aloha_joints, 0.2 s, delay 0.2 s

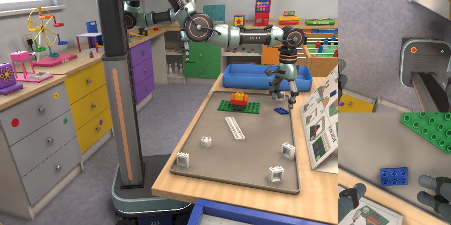R joints 26 13 60 12 -88 -108, 548 -349 814, -1 0 -100, -20 98 0, 69, tips 0 -48 146, 12 38 140, -12 37 138. L joints -33 19 132 16 -96 102, 243 280 863, 0 0 -100, 0 -100 0, 126, tips 0 75 145, 12 -74 147, -12 -74 147. Torso joints 811. Base. Camera 108 -1280 1222, 1 91 -42, 100 -4 -6
[-0.580, 0.327, 2.296, 0.275, -1.682, 1.787, 1.00, 0.000, 0.075, 0.145, 0.012, -0.074, 0.147, -0.012, -0.074, 0.147, 0.462, 0.224, 1.053, 0.201, -1.529, -1.885, 0.55, 0.000, -0.048, 0.146, 0.012, 0.038, 0.140, -0.012, 0.037, 0.138, 0.811, 0.000, 0.000, 0.000]

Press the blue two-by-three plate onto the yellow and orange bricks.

[-0.579, 0.326, 2.295, 0.274, -1.683, 1.787, 1.00, 0.000, 0.075, 0.145, 0.012, -0.074, 0.147, -0.012, -0.074, 0.147, 0.461, 0.217, 1.034, 0.188, -1.504, -1.888, 0.43, 0.000, -0.037, 0.136, 0.012, 0.035, 0.135, -0.012, 0.035, 0.135, 0.811, 0.000, 0.000, 0.000]
